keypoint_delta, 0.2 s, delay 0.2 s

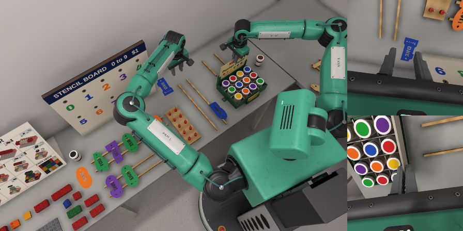R 255 1049 843, 0 100 0, -57 0 82, 3. L -47 985 737, 0 100 1, -82 0 -57, 34. Base. Camera 1221, -6 89 45, 100 7 0

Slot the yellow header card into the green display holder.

R500488500507499490492499511 L500500500 B500500500
